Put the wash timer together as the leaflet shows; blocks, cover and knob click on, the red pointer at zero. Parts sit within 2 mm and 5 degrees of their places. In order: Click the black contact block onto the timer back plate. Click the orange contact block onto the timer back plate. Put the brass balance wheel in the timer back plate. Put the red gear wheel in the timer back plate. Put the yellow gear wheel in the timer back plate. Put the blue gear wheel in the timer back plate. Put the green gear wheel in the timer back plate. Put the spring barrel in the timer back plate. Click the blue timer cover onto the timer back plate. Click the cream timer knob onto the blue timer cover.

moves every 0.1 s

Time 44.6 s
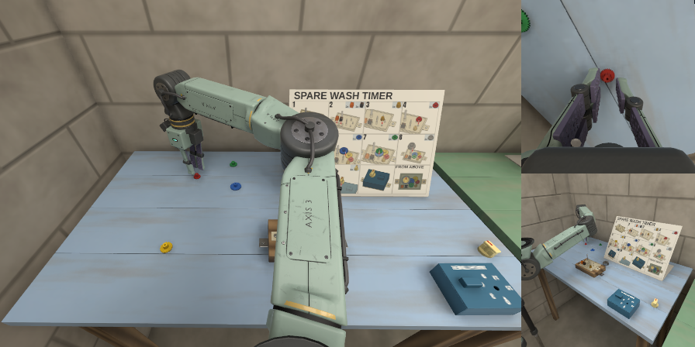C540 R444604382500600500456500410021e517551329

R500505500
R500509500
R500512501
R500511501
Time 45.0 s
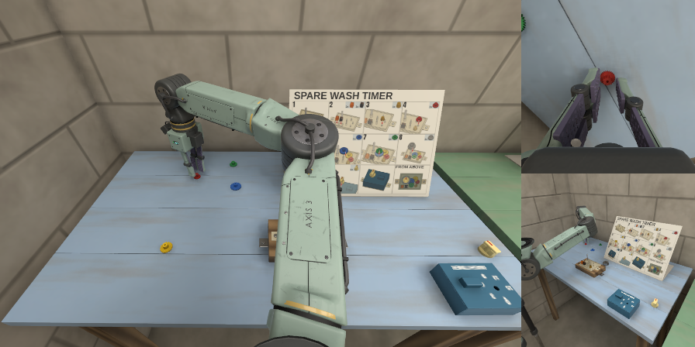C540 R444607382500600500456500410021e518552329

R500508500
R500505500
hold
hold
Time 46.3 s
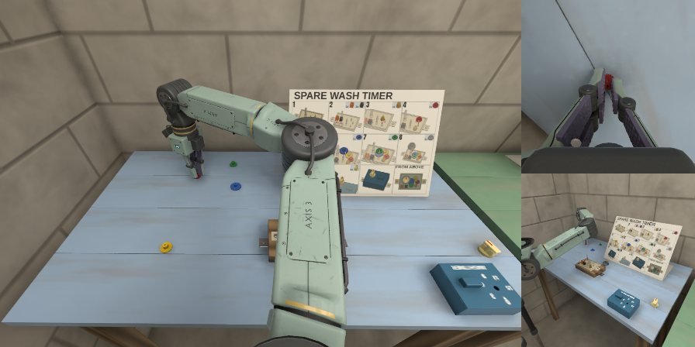C540 R444610382500600500456500410007e518553329

R509475494500503500500
R521467486500506500500
R531469477500509500500
R540474472500513500500
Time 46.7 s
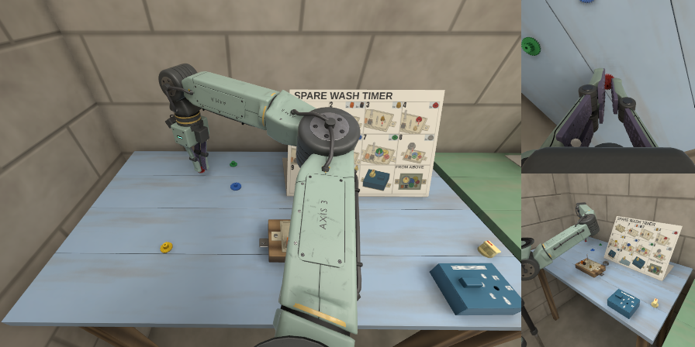C540 R452598376500600500449500414007e526547325

R543479470500516500500
R547484468499518500500
R546488467499518500500e546496474
R547491467499518499500e546505474
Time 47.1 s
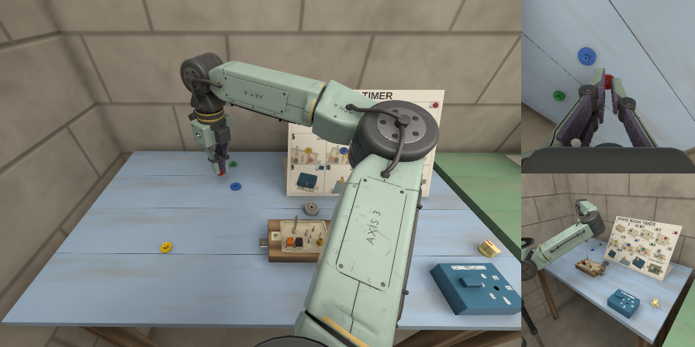C540 R470591364500600501430501428007e546541314

R547493467498518500500e545504470
R549494466498518500500e543498463
R548495466499518500500e541496459
R547498467499518500500
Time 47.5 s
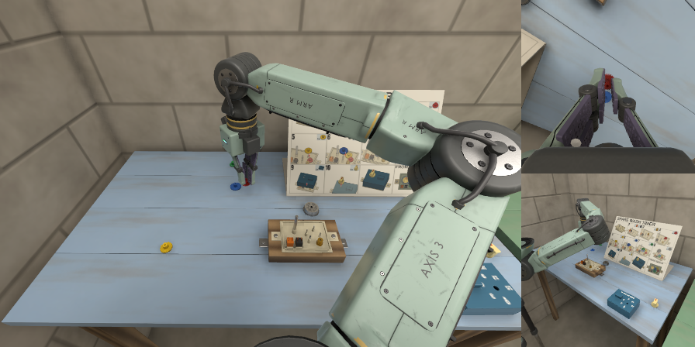C540 R489589350500600501415500448007e563541300

R548499467499519500500
R547501467499518500500
R548502466499519500500
R547504467499518500500
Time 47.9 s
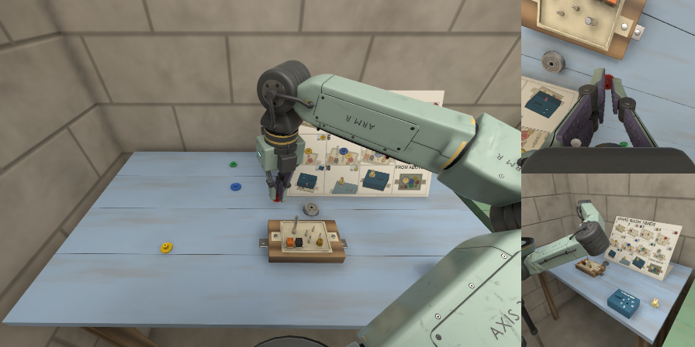C540 R508589336500600501404500472007e578542279

R547505467499517500500
R546509468499515500500
R540512472499511500500
R530516479499507499500
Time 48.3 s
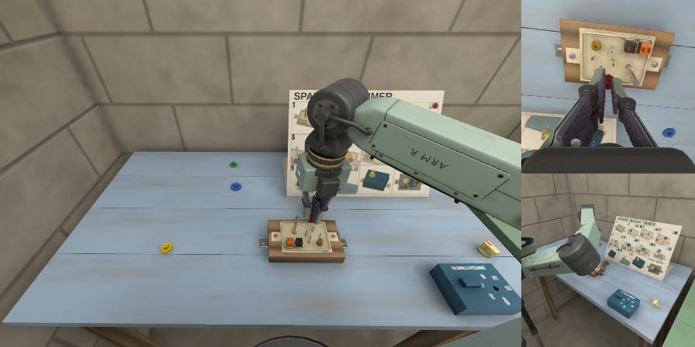C540 R527592324500600501400500492007e586546257

R517516488499504499500e504504478
R507511496e500498490
hold
hold
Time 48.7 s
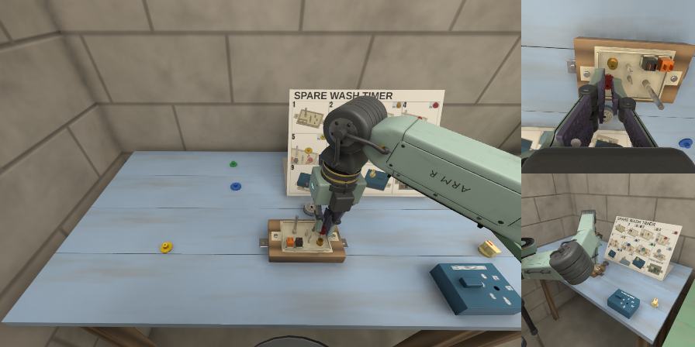C540 R531596320500600500400500496007e587547250

hold
R499502499
R499504499
R499505499
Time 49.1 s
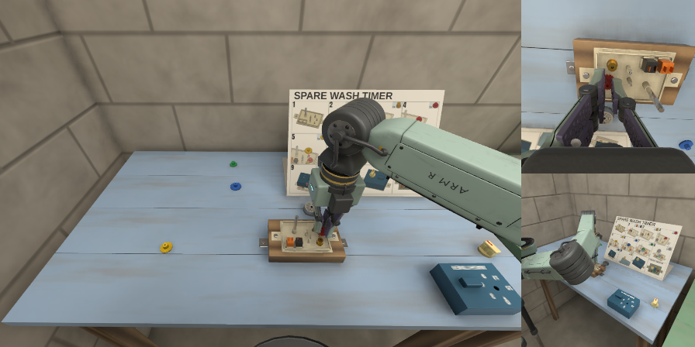C540 R531597320501600500400501496007e587547250

R499506500
R500506500
R500506500
R500505500
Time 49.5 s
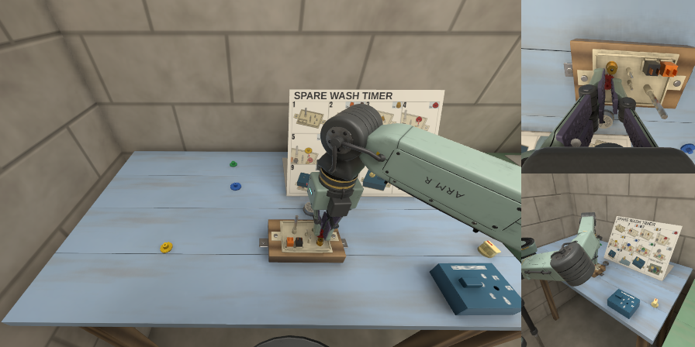C540 R531600320500600500400500496007e588548250

R500504500
hold
R500501500
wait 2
R500500500500500500505
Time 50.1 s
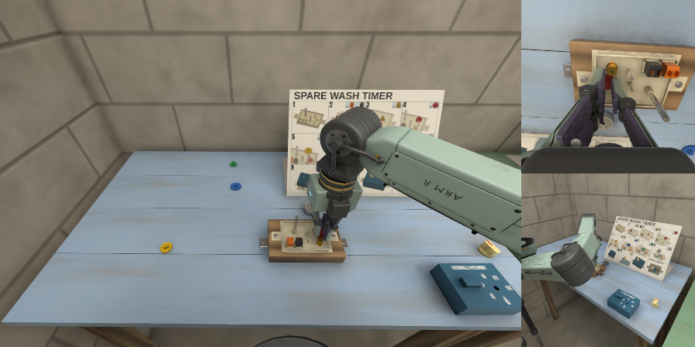C540 R531601320500600500400500496007e588548251

hold
hold
hold
hold
hold
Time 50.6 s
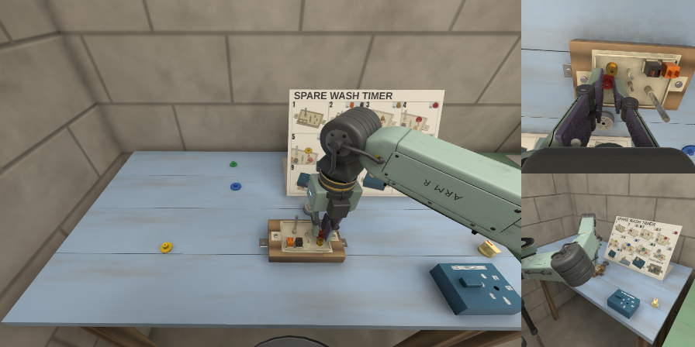C540 R531601320500600500400500496013e588548251

R500486500
R497472500
R483463500500498500500
R466466499500496500500
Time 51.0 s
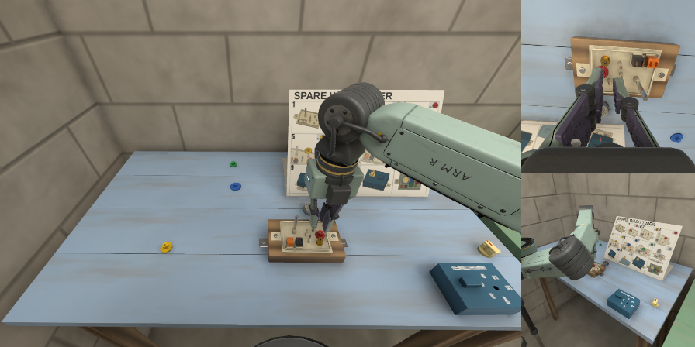C540 R526590320500600500400500494013e586544252

R451474499500493500500
R445484498500489500509e485485542
R441491498499486501500e484499556
R439495498499485501500e481505562
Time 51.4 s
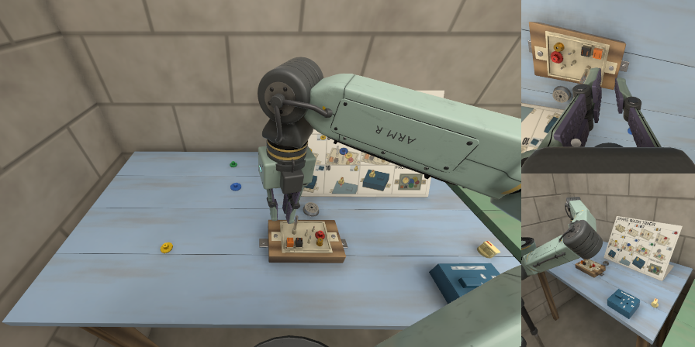C540 R504583319500600500402500478021e580537268

R439499498500485501500e474501559
R441501498500484500500e469504560
R441503498500484501500e463503557
R441506499500484501500e459500551
